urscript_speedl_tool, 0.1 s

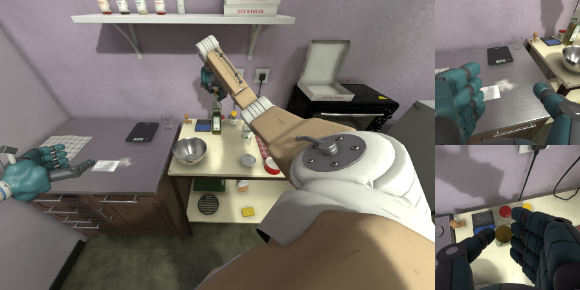R 2 347 815, 14 83 54, 97 0 -25, 27, tips 0 -36 180, 43 17 184, 14 17 184, -14 17 184, -43 17 184. L -552 444 390, 19 39 90, 98 3 -21, 95, tips 0 62 180, 43 -59 183, 14 -59 183, -14 -59 183, -43 -59 183. Camera 641, 0 68 74, 100 0 0

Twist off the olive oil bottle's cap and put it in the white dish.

speedl(in_tool([0.000, 0.000, 0.000, 0.00, 0.00, 0.00]), a=5) # right
rq_move(215) # right
set_thumb([0.000, 0.000, 0.000]) # right
set_index([0.000, -0.010, 0.001]) # right
set_middle([0.000, -0.010, 0.001]) # right
set_ring([0.000, 0.050, 0.001]) # right
set_little([0.000, -0.010, 0.001]) # right
speedl(in_tool([0.000, 0.000, 0.000, 0.00, 0.00, 0.00]), a=5) # left
rq_move(100) # left
set_thumb([0.000, 0.000, 0.000]) # left
set_index([0.000, 0.000, 0.000]) # left
set_middle([0.000, 0.000, 0.000]) # left
set_ring([0.000, 0.000, 0.000]) # left
set_little([0.000, 0.000, 0.000]) # left
